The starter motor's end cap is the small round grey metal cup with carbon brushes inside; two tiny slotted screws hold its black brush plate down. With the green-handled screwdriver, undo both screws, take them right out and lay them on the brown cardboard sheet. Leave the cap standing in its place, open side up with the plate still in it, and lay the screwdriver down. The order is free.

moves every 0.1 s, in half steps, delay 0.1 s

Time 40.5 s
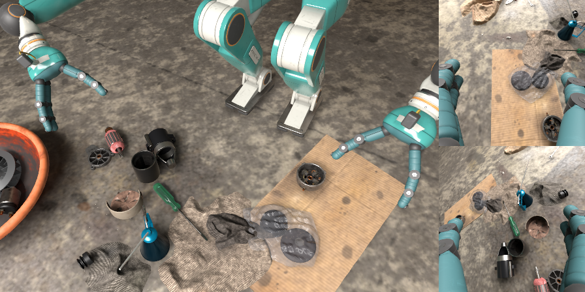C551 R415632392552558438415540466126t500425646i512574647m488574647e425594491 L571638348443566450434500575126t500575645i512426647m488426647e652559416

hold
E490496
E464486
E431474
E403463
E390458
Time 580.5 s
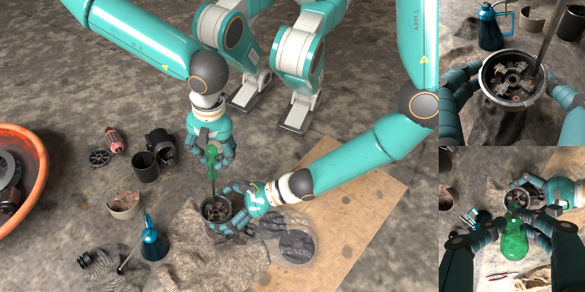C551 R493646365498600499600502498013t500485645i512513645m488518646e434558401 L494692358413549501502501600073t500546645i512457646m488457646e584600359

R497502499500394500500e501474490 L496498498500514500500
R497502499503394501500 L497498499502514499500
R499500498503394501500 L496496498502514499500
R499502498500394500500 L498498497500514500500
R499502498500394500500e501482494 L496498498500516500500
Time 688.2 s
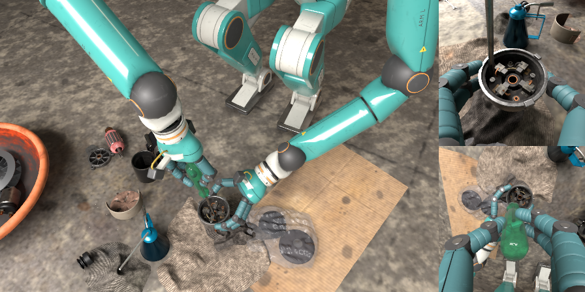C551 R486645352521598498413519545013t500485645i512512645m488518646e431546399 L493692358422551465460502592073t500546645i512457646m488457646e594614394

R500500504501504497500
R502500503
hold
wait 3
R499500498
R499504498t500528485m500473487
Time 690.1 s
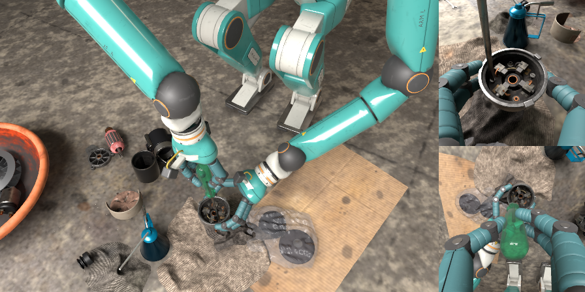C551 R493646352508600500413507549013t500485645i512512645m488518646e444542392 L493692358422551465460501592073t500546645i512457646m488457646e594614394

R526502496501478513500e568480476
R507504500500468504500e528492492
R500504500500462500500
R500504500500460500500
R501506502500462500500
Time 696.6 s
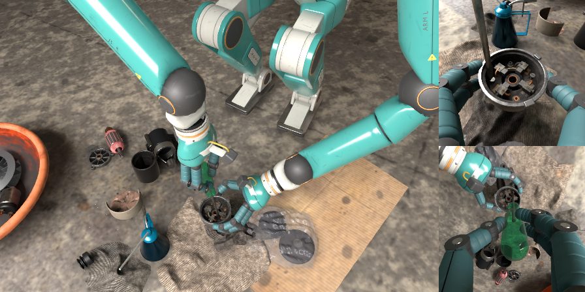C551 R491644352513599500426510433013t500485645i512512645m488518646e441540393 L494692358417551477474502597073t500546645i512457646m488457646e594608376

R487500499514606491500e486496504 L498498501500486500500
R486500500514606491500e484496505 L497498502500486500500
R486502500516604492500e487494506 L498500501500486500500
R486502500518604491500e489496505 L497500502498486501500
R484502501518598491500e487494506 L497500499498488501500
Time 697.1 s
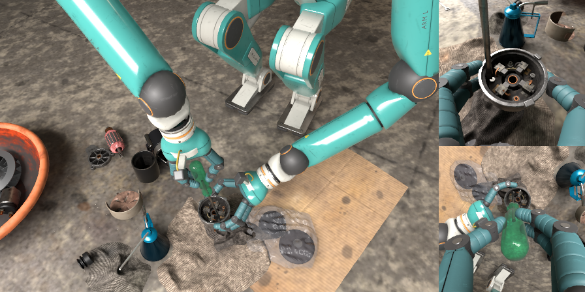C551 R488645352520598500403519517013t500485645i512512645m488518646e437539395 L493692358420551468463502593073t500546645i512457646m488457646e594613390

R491500501510562494500 L500500500500492500500
R499500498503522498500
R500500500
hold
L497498499500498500500
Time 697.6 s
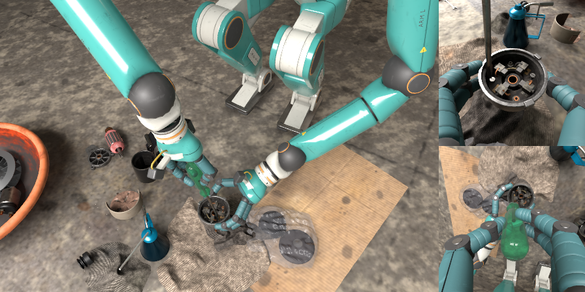C551 R486645352522598499412520544013t500485645i512512645m488518646e436538395 L493692358422551465460502592073t500546645i512457646m488457646e594614393

R498500501 L496498500500492500500
L497500502500486500500
R499502503 L497500499500482500500
R499502503502500499500 L497500499500482500500
hold
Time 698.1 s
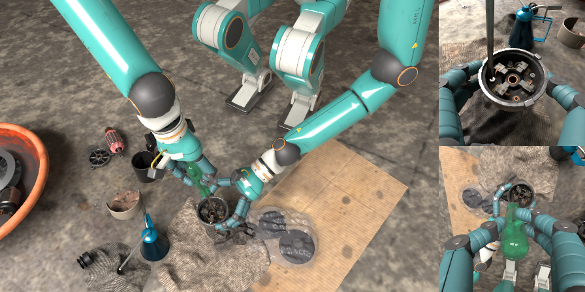C551 R486645353522597500412520544013t500485645i512512645m488518646e436539396 L492692358427551455448501586073t500546645i512457646m488457646e590616404

hold
hold
hold
R499502498
R498504497500498500500
R501506497
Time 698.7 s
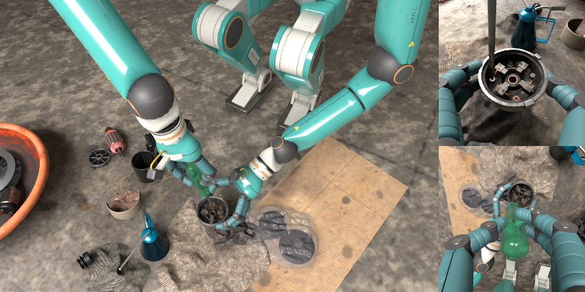C551 R486646352522597500412520543013t500485645i512512645m488518646e435539396 L492692357427551455448502585073t500546645i512457646m488457646e590616405

R502506499
R501504502
hold
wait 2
R503502501499494503500
R509500499499492506500
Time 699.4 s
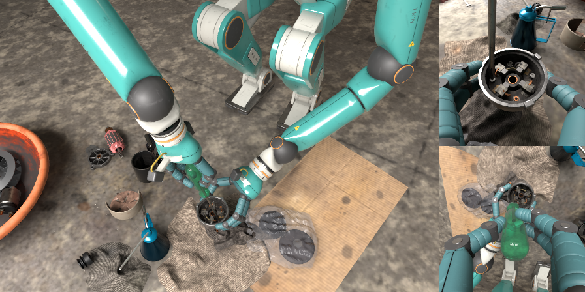C551 R486646352522598500412520543013t500485645i512512645m488518646e436540395 L492692357427551455448501585073t500546645i512457646m488457646e590616405

R525500498501504513500
R537500498504514521500
R544500496504508526500
R543502497503494524500 L500498500
R528504499502478515500
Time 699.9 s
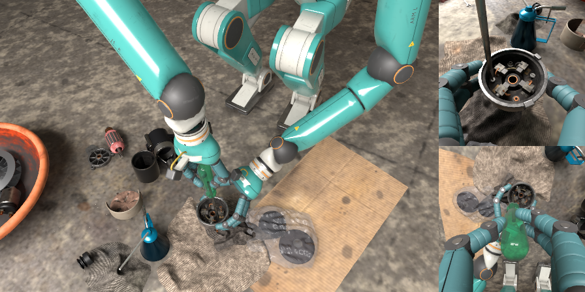C551 R495646351504600502410503543013t500485645i512512645m488518646e452537390 L492692358427551455448501585073t500546645i512457646m488457646e590616405

R510506501499468506500e520504494
R501506502498462501500e506502498
R501504502500460500500
R501504502500462500500
R499506503500464500500
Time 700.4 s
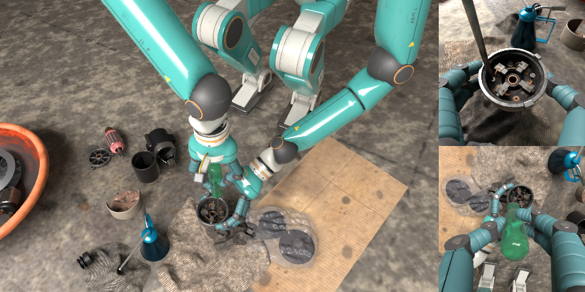C551 R496645351501600502401501515013t500485645i512512645m488518646e454537389 L492692357427551455448501585073t500546645i512457646m488457646e590616405

R499506503500476500500
hold
hold
R499506503502456499500 L502498499500506500500
R502506503503412501500e501510502 L504498500500514500500
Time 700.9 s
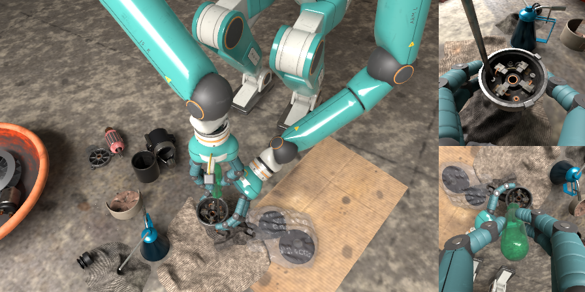C551 R496645351501600502400501497013t500485645i512512645m488518646e453539389 L492692358426551455448501586073t500546645i512457646m488457646e590616404

R502506503501394502500 L504498500497518499500
R502506503500392500500 L504498502497518499500
R499506506500392500500e496508500 L504498500500518500500
R500506507500392500500 L504498500500518500500
R500506504501392502500e497508502 L504498500497518499500
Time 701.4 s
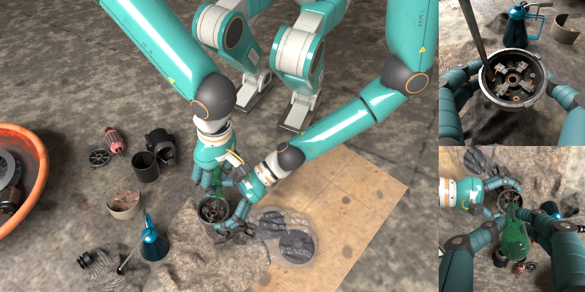C551 R497645352498600501447500415013t500485644i512512645m488518646e453540390 L493692358420551468463501593073t500546645i512457646m488457646e594613388

R498506504501392502500e498506501 L506498498497516499500
R499506506502392499500 L506498498500516500500
R496506505502392499500e492504503 L506498498500518500500
R498506504500392500500 L506498498499518498500
R498504504498392501500 L506498498499518498500
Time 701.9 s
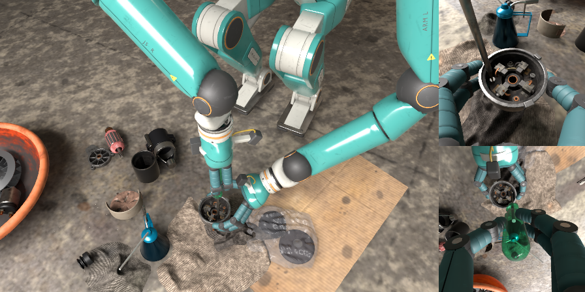C551 R496645352498600499551500414013t500486644i512512645m488518646e451541390 L494692358416551482480501598073t500546645i512457646m488457646e593607372

R496506505501392502500e492504503 L504498500500518500500
R497506502501392502500 L505498497498518501500
R496504500500392500500e494504502 L505498497497518499500
R494506502500392500500 L505498497499518498500
R496504500501392502500e494506502 L503498498500516500500
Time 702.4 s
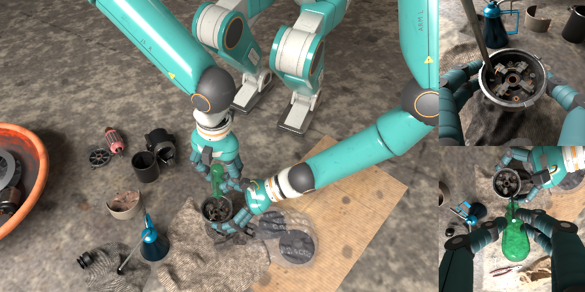C551 R496645353500600497600500497013t500486644i512512645m488518646e448541391 L495692358414551496497501600073t500546645i512457646m488457646e587600360

R497504499501392502500 L505498497500516500500
R497504499500392500500e494508502 L504498500500518500500
R497504499500392500500 L505498497497518499500
R497504499501392502500e498508501 L505498497497518499500
R497504499501394502500 L505498497500518500500
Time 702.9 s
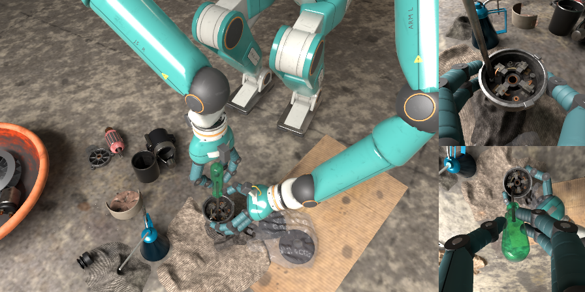C551 R495646352501600498564501577013t500486644i512512645m488518646e447543391 L496692358414551509511501599073t500546645i512457646m488457646e580596353

R499504498500392500500e501504502 L502496496500518500500
R498504497500392500500 L503498498499518498500
R501504497500392500500 L503498498498516501500
R500506500500400500500e502510499 L503498498498516501500
R499504498500438500500
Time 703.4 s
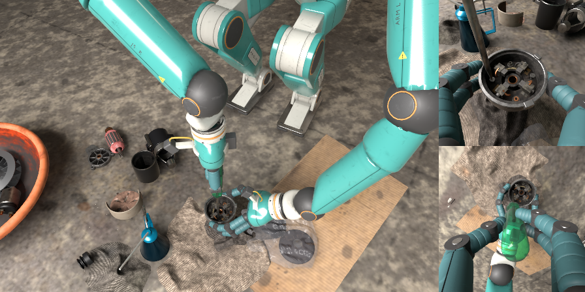C551 R495646352502600500462501593013t500486644i512512645m488518646e447544392 L497692358417551524529501596073t500546645i512457646m488457646e573593350

R500502500500476500500 L499496498499504498500
R500498500
R500492500
R500492500
R500492500500508500500 L503502501500498500500
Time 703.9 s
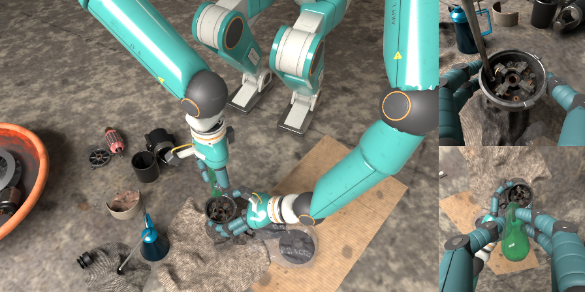C551 R495644352502600501453500588013t500486644i512512645m488518646e446544392 L497692358418551525530501595073t500546645i512457646m488457646e573593349

R498494501500546500500 L502502499500494500500
R498498501499586498500e497490499 L500500500500490500500
R498500504499602498500 L500500500500486500500
R499498503500606500500e502488499 L498500501500486500500
R498500504500608500500 L498500501500486500500
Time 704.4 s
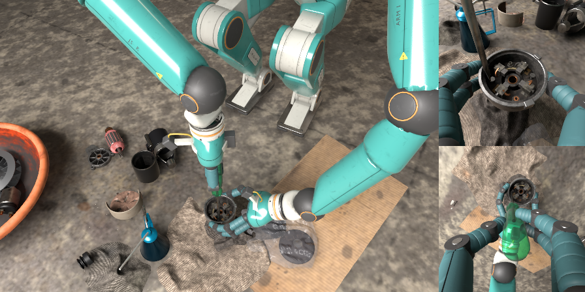C551 R495644352503600499524501597013t500486644i512512645m488518646e446541392 L497692357416551517521501598073t500546645i512457646m488457646e577594351

R499500503499608498500 L497498502500486500500
R498500504501608497500e499496498 L498500501500486500500
R499498503501606497500 L498500501500486500500
R499498503502606496500e503492498 L498500501500486500500
R497500502502608496500 L497498502500488500500
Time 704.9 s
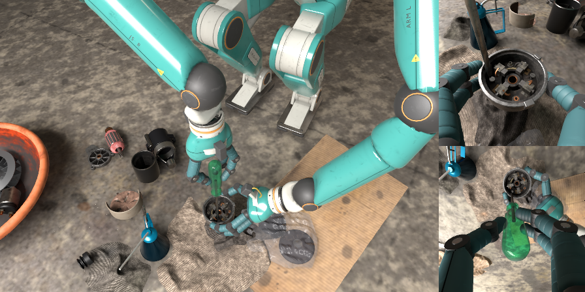C551 R495644353502600497591499541013t500486644i512512645m488518646e446540392 L496692358414551507509501600073t500546645i512457646m488457646e582597354

R498500501503608498500e503498498 L497498502500488500500
R498500501503608498500 L498500501498486501500
R497498499502606496500e500492500 L498500501498486501500
R496500500504606495500 L497498502501486502500
R497500499504608495500e498496501 L496498500501486502500
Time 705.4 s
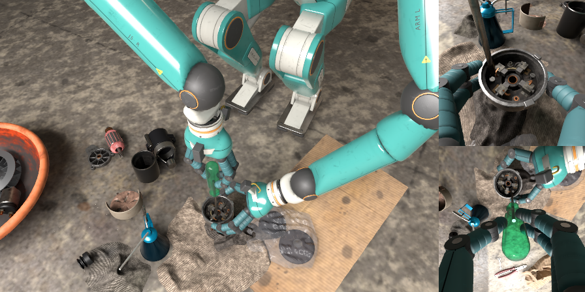C551 R494644353503600498577497437013t500486644i512512645m488518646e446539391 L495692358414551495495502600073t500546645i512457646m488457646e587600360

R496502500506608494500 L498500501500486500500
R494500499506606494500e496496500 L498500501500486500500
R492500498507606496500 L497500502500488500500
R492498498508606495500 L497498502500488500500
R492500498509608492500e489496505 L498498501500486500500
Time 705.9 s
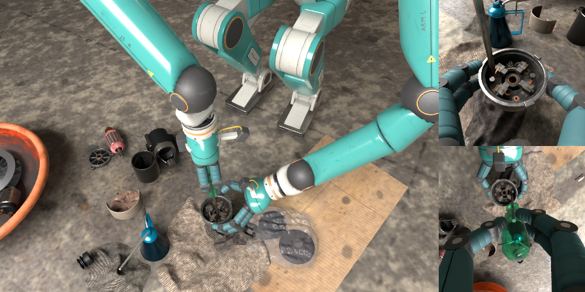C551 R492644353507600500488501401013t500486644i512512645m488518646e444539392 L494692358415551485483501599073t500546645i512457646m488457646e592605369

R490500499510608494500 L497500502500486500500
R489500498512606493500 L496500500500486500500
R487502499512606493500e489498502 L496498500498486501500
R487502499514606491500e489488505 L498498501500486500500
R488500500515606490500e488494503 L498498501500486500500
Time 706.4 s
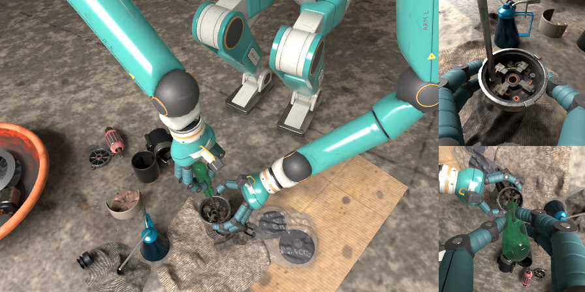C551 R489644352515599501410514458013t500486644i512512645m488518646e441537393 L494692358418551474471501596073t500546645i512457646m488457646e595610382

R486502500516606492500e485492507 L496500500500486500500
R486502500518604491500e487492506 L496500500500486500500
R486500500518596491500e487492506 L498498501498488501500
R489502502511562495500 L501500502500492500500
hold
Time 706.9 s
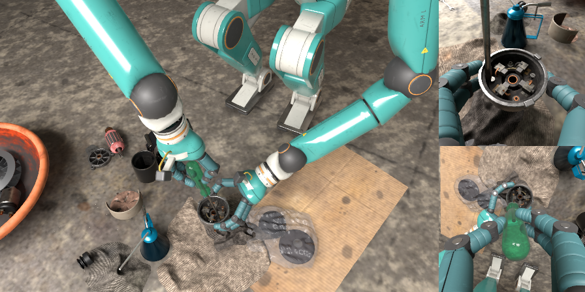C551 R486645352522598500412520543013t500486644i512512645m488518646e438536394 L493692358421551465460502592073t500546645i512457646m488457646e594614394

R500498500500502500500
hold
R500500500500500500500
R501500502500506500500
R500500504500512500500
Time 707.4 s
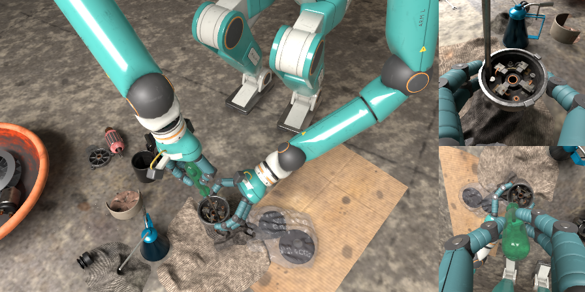C551 R486645352522597500413520544013t500486644i512512645m488518646e438535394 L493692358422551465460501592073t500546645i512457646m488457646e594614395

R502500506501518502500
R503500508502524503500
R503500508501522502500
R502500506500516500500
hold
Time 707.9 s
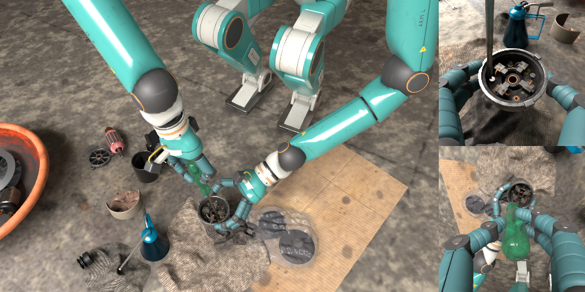C551 R486645354521598497422519559013t500486644i512512645m488518646e440532393 L493692358422551465460501592073t500546645i512457646m488457646e594614394

hold
hold
hold
R499502503503498501500
R499504503
R500506500500498500500
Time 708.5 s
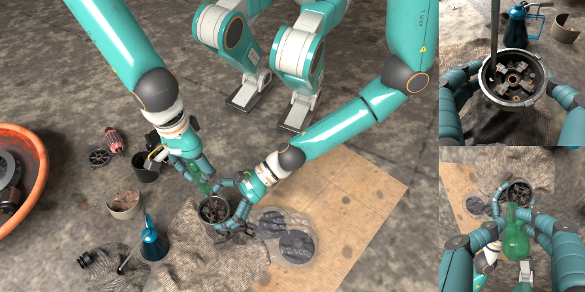C551 R486646355520598497422518560013t500486644i512512645m488518646e440533393 L493692358422551465460501592073t500546645i512457646m488457646e594614394

hold
hold
hold
R500498496
R498494494
R498496497
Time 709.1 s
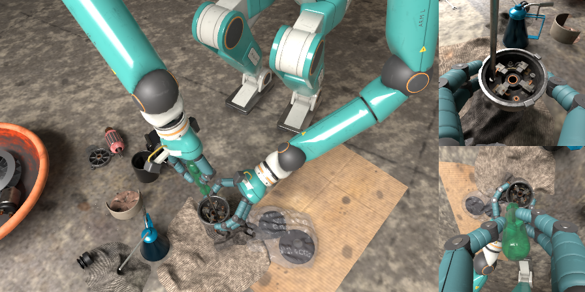C551 R486645354520598497422518560013t500486644i512512645m488518646e440533393 L493692358421551465460501592073t500546645i512457646m488457646e594614394

R499500498
R499504498
R500506500
hold
hold
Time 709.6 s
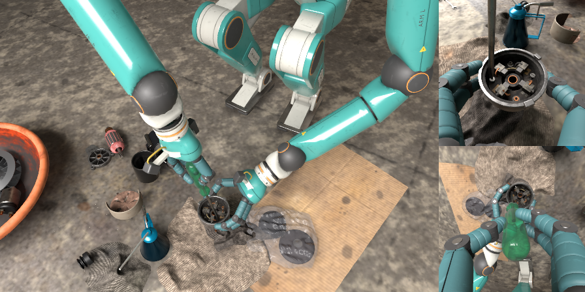C551 R486646354520598497422518560013t500486644i512512645m488518646e440534393 L493692358422551465460501592073t500546645i512457646m488457646e594614394

hold
R497502502
R495502503
R495502503
R495502503
hold
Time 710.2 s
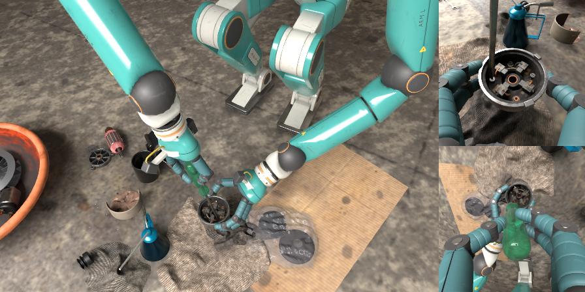C551 R485646354521598497422518560013t500486644i512513645m488518646e439533394 L493692358421551465460501592073t500546645i512457646m488457646e594614394

hold
Rt500527486m500472487
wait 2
R498500501
R497500502
R496500500
R496500500
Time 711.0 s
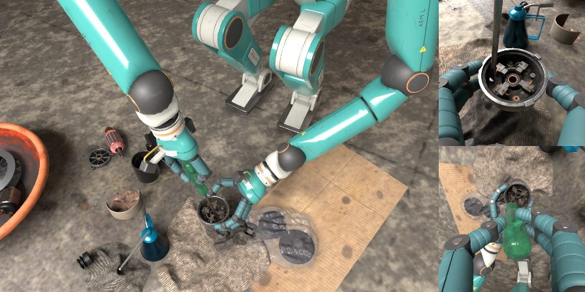C551 R484646355521598497422518560013t500486644i512513646m488518646e438533394 L493692358421551465460501592073t500546645i512457646m488457646e594614394

hold
hold
hold
R503498501499496506500
R510498501499494510500
R527496495504504514500e565478475
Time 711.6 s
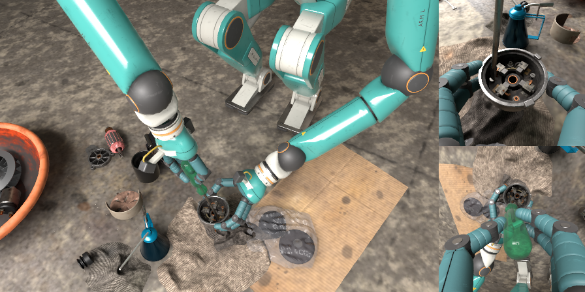C551 R484646355519598497420517558013t500486644i512513646m488518646e440532393 L493692358421551465460501592073t500546645i512457646m488457646e594614394

R542496488508514521500e609470467
R553496483509506525500e621484471
R553500483508494523500e601504484
R534502490504478514500e557512492
R511502498502466506500
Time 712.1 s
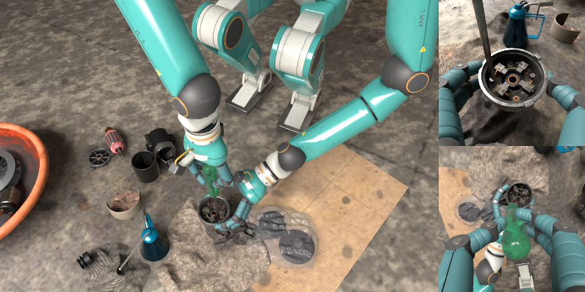C551 R496646352500600503419499559013t500486645i512513645m488518646e465530387 L493692358422551465460501592073t500546645i512457646m488457646e594614395

R500502500500462500500
R500504500499462498500
R501504502500460500500
R499504503500462500500
R498504501500476500500
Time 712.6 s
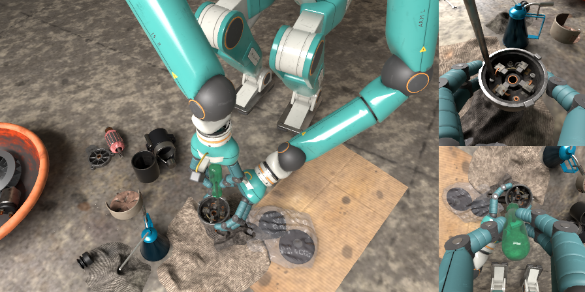C551 R496646351498600502403497525013t500486645i512513645m488518646e463531388 L493692358421551465460501592073t500546645i512457646m488457646e594614394

hold
hold
R502504503501456497500e478518502 L500498500498508501500
R502504503502414499500e459532507 L503498501498516501500
R499504503500398500500 L506500498499518498500
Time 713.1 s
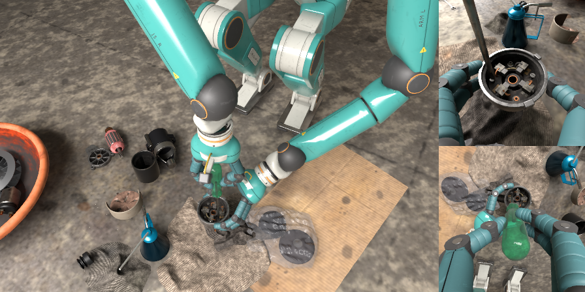C551 R496645352498600502400498500013t500486645i512513645m488518646e459534388 L493692358420551468464501593073t500546645i512457646m488457646e594612387

R499504503500396500500 L506498501500518500500
R499504503502396499500e486508504 L504498500500518500500
R498504504502396499500 L505498497500518500500
R498504504500396500500e484504505 L504498500500518500500
R498504504502396499500 L506500498499518498500
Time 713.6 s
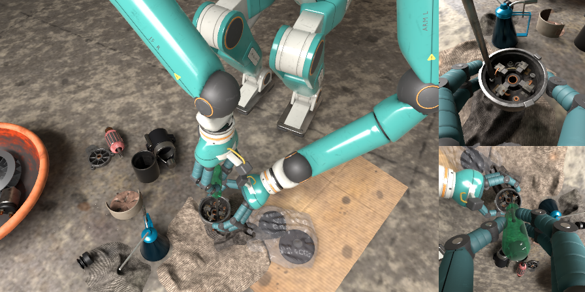C551 R496645352497600500443498418013t500486645i512513645m488518646e456537389 L494692358416551482480501598073t500546645i512457646m488457646e592606371

R498504504502396499500e482508505 L504498500499518498500
R495504503502396499500e482506505 L506498498500518500500
R497502502500396500500e486504504 L505498497498518501500
R497502502500396500500 L505498497499518498500
R497504502502396499500e483508506 L503498498499518498500
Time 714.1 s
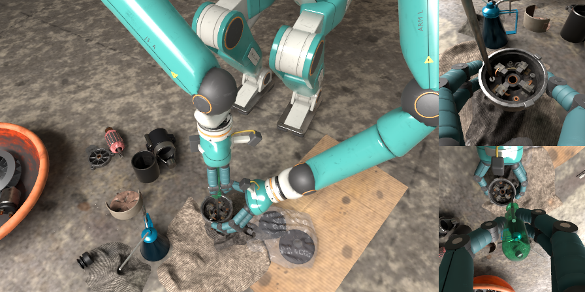C551 R496645353498600498544499410013t500486645i512513645m488518646e452538390 L495692358414551498498501600073t500546645i512457646m488457646e586600359

R496504500502396499500e486506504 L505500497500518500500
R497502499502396499500 L503498498500518500500
R497502499502396499500e487506506 L505498497500518500500
R496502500500396500500 L503498498500518500500
R494502499500396500500e489506505 L503498498498518501500
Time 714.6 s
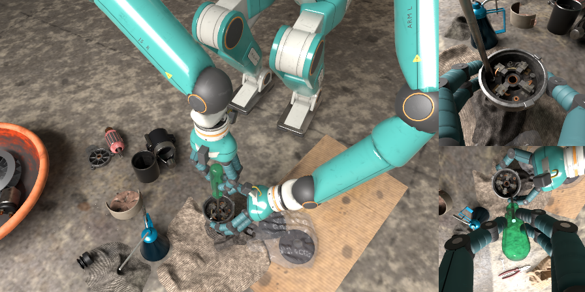C551 R496645353501600498597499476013t500486645i512513645m488518646e449540390 L496692358415551511513501599073t500546645i512457646m488457646e579595352

R496504498502396499500 L503498498498518501500
R497504499502398499500e492514503 L503498498499518498500
R497502499500398500500 L502498496499518498500
R499502498500396500500e497510502 L504498495500516500500
R498502497500396500500 L505498497500516500500
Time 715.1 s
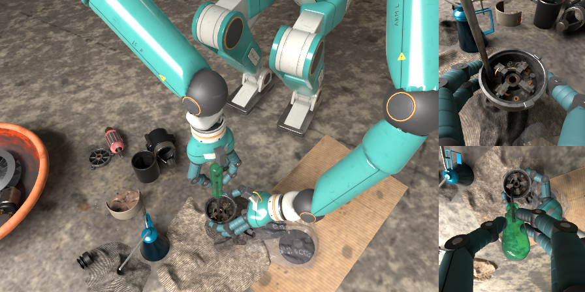C551 R495645352502600500575499566013t500486645i512513645m488518646e447542391 L497692358418551525530501595073t500546645i512457646m488457646e572593349

R499502498500398500500e501506502 L502498496500518500500
R499502498500398500500 L502498496498518501500
R501502497500396500500e504506500 L502498496498518501500
R502504499501396502500 L502500496500518500500
R502502499501404502500 L502498496499516498500
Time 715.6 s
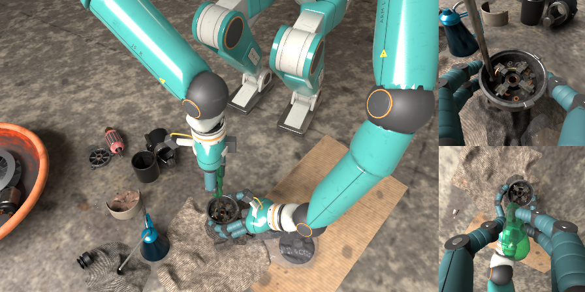C551 R495645352501600502488498599013t500486645i512513645m488518646e448544391 L498692357423551538545501589073t500546645i512457646m488457646e565593350

R500502500500440500500 L502498499499510498500
L501498497
R498496501500496500500
R500488500e497486499
R499486498e497484499
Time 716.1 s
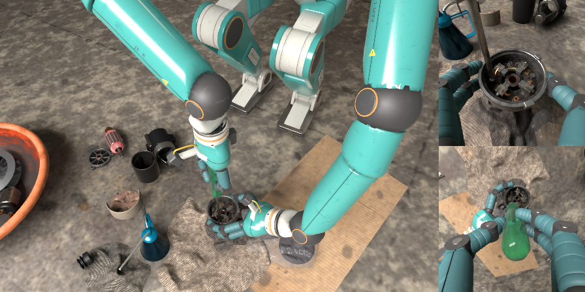C551 R496645352500600502453498588013t500485645i512513645m488518646e448544391 L498692357426551543551501586073t500546645i512457646m488457646e563592350

R499490498500508500500e496492500
R498494501499544498500e494494502 L501500502500496500500
R498498501499582498500 L500500500500492500500
R498498501499598498500e496490500 L500500500500490500500
R497500502500600500500 L498500501500488500500
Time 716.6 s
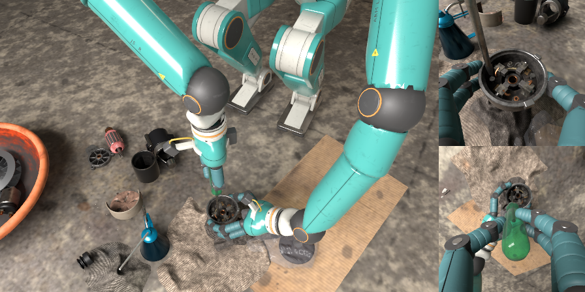C551 R495643352502600502492499600013t500485645i512513645m488518646e447542391 L498692357424551540547501588073t500546645i512457646m488457646e565592349

R497498502500602500500 L498500504500488500500
R498500504501602497500e496490500 L499500503500490500500
R498502504501602497500 L500498500500488500500
R497500502501602497500 L498498501500488500500
R497500502501602497500e497490499 L497500502500490500500
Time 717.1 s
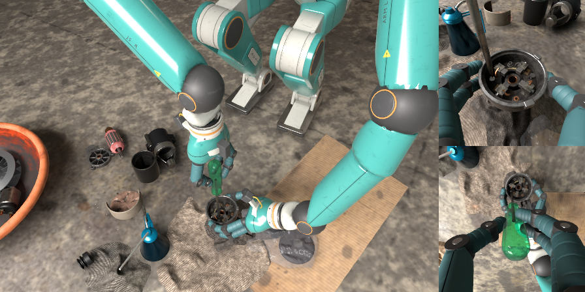C551 R494643353504600499583497556013t500485645i512513645m488518646e445540392 L497692357420551530536501593073t500546645i512457646m488457646e570592349

R498500504501600497500 L498500501500490500500
R499498503501600497500 L500498500500488500500
R497500502502602496500e503488498 L499498503500488500500
R498500501502602496500 L498500501501490502500
R498500501502602496500 L498500501500490500500
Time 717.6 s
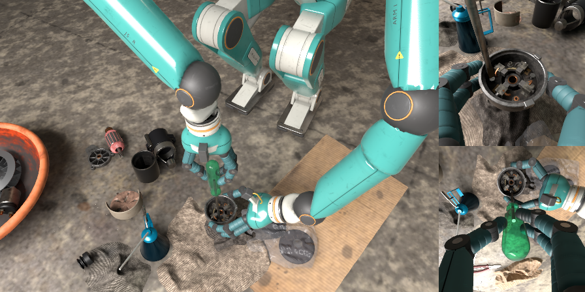C551 R494643353505600497597495474013t500485645i512513645m488518646e446537391 L497692357417551523527501596073t500546645i512457646m488457646e574593350

R497500502504602495500e497498499 L497498502500488500500
R495500503506602494500 L498500501500488500500
R496500500506602494500e502492499 L498500501500490500500
R496500500506600494500 L498498501500490500500
R496498500506600494500 L498498501498488501500
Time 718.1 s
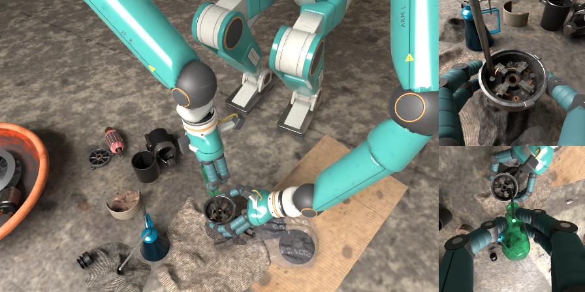C551 R493643353506600497526495403013t500485645i512513645m488518646e445535391 L496692357415551514516501599073t500546645i512457646m488457646e579595352

R493500500506602494500e502490499 L499500503498488501500
R494500499508602495500 L499500503501490502500
R494500499509600492500 L497498502501490502500
R490502499509600492500e494496502 L497500502500488500500
R490502499510602494500e498490501 L498500501500488500500
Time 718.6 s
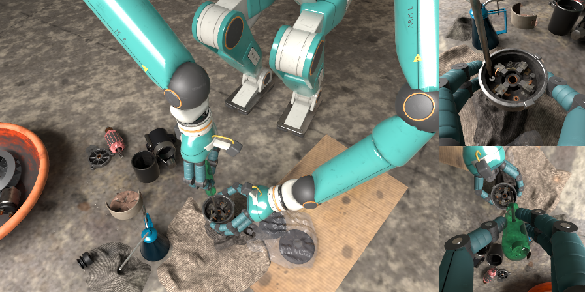C551 R491644353510600498436504423013t500485645i512513645m488518646e444534392 L496692358414551504506501600073t500546645i512457646m488457646e583597356

R490500499512602493500e498490501 L498498501500490500500
R488502500512600490500e492494503 L498498501500490500500
R487500499512600490500e492492503 L498500504500488500500
R488502500515600490500e490494504 L497500502500488500500
R487500501517598489500e490494504 L497498502500488500500
